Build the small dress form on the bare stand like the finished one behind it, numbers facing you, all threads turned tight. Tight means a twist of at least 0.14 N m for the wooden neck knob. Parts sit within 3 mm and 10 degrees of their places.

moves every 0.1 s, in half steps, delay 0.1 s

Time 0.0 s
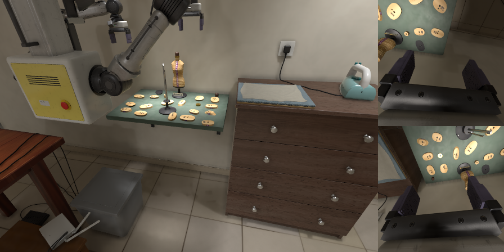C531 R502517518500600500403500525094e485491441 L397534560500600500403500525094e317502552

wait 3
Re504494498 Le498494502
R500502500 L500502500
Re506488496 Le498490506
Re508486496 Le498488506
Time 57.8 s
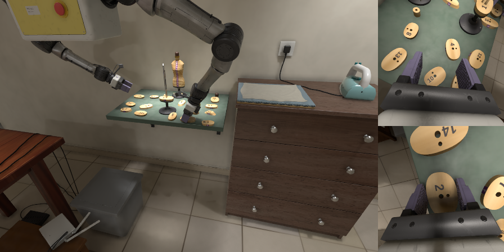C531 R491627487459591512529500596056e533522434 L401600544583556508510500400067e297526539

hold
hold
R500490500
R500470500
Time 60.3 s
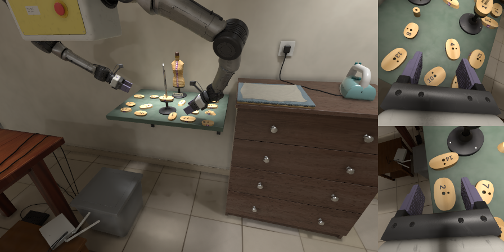C531 R494612486423559524529500596071e533520425 L401600544583556508510500400067e297526539

hold
hold
R496520502
R490540504500500500495
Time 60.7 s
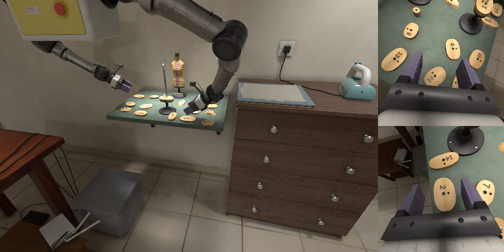C531 R494613486423559524529500596071e533520425 L401600544583556508510500400067e297526539

R490550502e480540516
R496550500e480536518
R502538500
R500524500
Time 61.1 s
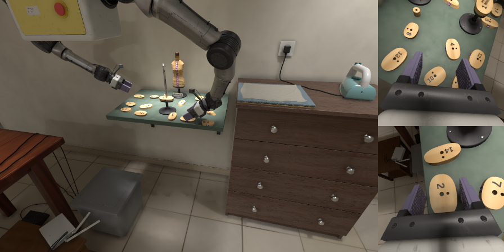C531 R492623486422559524529500596066e529528428 L401600544583556508510500400067e297526539

R500512500
R500504500
hold
R500500500500500500494
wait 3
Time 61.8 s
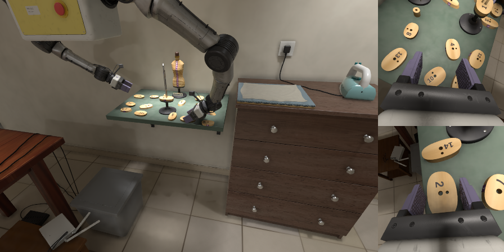C531 R492625486423559524529500596066e527531429 L401600544583556508510500400067e297526539

hold
R500500500500500500494
hold
R500500500500500500494
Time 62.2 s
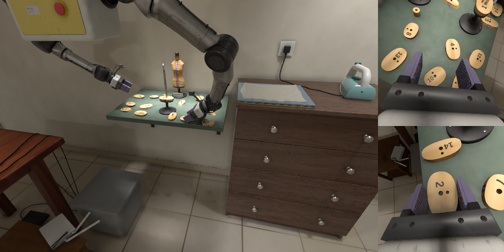C531 R492625486423559524529500596057e527531429 L401600544583556508510500400067e297526539

hold
hold
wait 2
R498476502
R494448506500500498500
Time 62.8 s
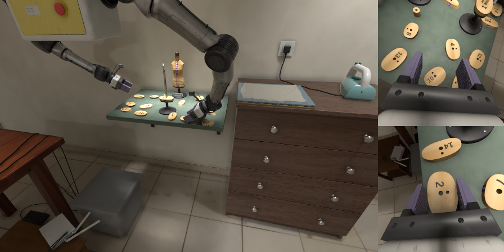C531 R492625486423559524529500596056e527531429 L401600544583556508510500400067e297526539

R490424516
R482410526500498498500
R476402532498498498500
R476398532498498498500
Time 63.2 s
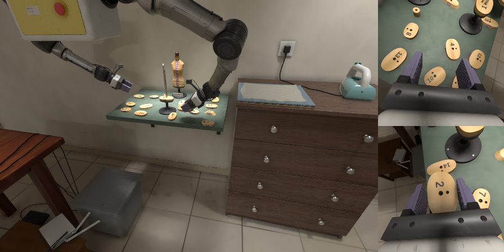C531 R489608490424561523529500596056e534519427 L401600544583556508510500400067e297526539

R476398530
R478398528
R478398528
R478398526500498500500
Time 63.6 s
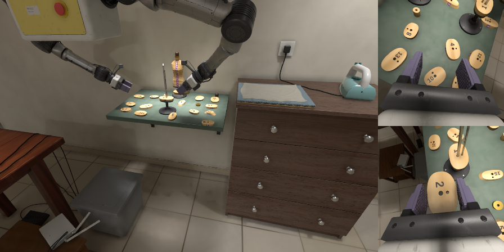C531 R484585497424562522528500596056e539506427 L401600544583556508510500400067e297526539

R476398524
R474396524
R470398526502498502500
R464404528502498504500
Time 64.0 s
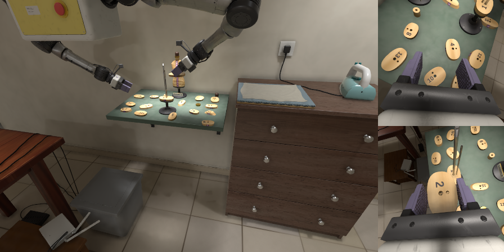C531 R479563502425562521527500596056e542495427 L401600544583556508510500400067e297526539

R452422538
R440442548500498504500
R438474552500498506500e492554554
R446502546e490552556
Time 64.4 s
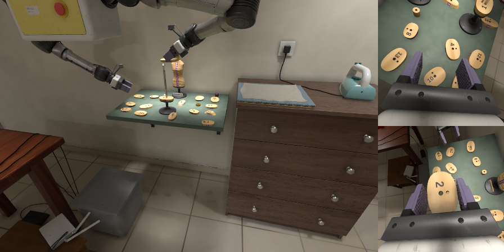C531 R468547511423560520526500597056e543496432 L401600544583556508510500400067e297526539

R462514534502500502500e490540542
R478514520e490528526
R490508508
hold
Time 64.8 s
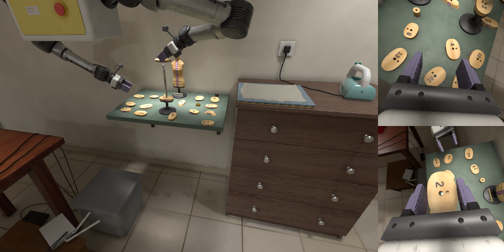C531 R460550518422559521525500597056e541505441 L401600544583556508510500400067e297526539

R500500500
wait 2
R500504500
R502508500
R502512500
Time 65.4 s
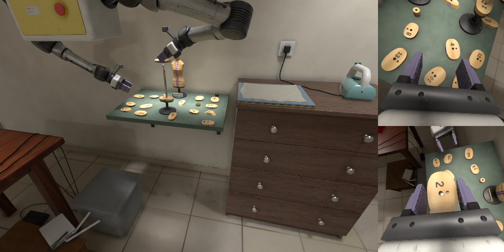C531 R460550518422559521525500597056e540506441 L401600544583556508510500400067e297526539

R500516500
R500518500
R500518500
R500518500
